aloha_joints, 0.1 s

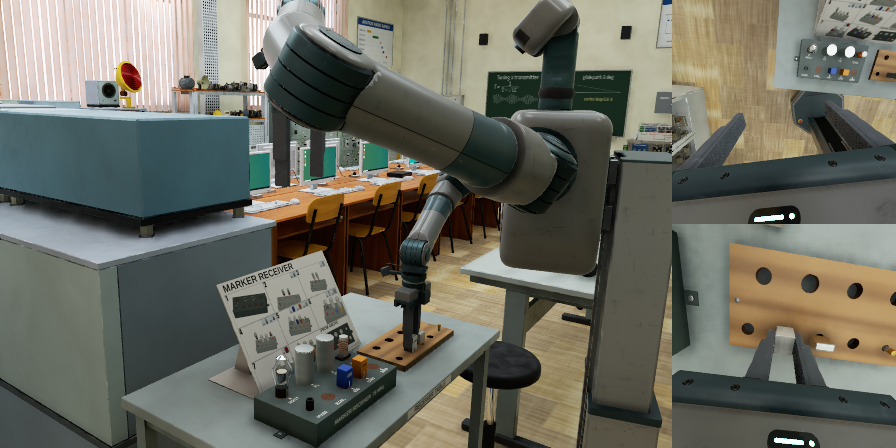R joints 66 52 -116 124 -131 64 -82, 381 -272 46, 0 0 -100, -24 -97 0, 27. L joints 120 57 -88 119 119 -106 66, 454 299 580, 0 0 -100, 0 -100 0, 128. Torso joints 865. Base. Camera 28 1200 709, 36 -91 -21, -93 -37 2
[2.100, 0.993, -1.528, 2.073, 2.071, -1.844, 1.157, 1.00, 1.161, 0.913, -2.031, 2.157, -2.282, 1.116, -1.423, 0.21, 0.865, 0.000, 0.000, 0.000]

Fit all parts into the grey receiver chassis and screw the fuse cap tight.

[2.100, 0.994, -1.528, 2.074, 2.071, -1.844, 1.156, 1.00, 1.194, 0.908, -2.013, 2.200, -2.247, 1.160, -1.406, 0.12, 0.866, 0.000, 0.000, 0.000]
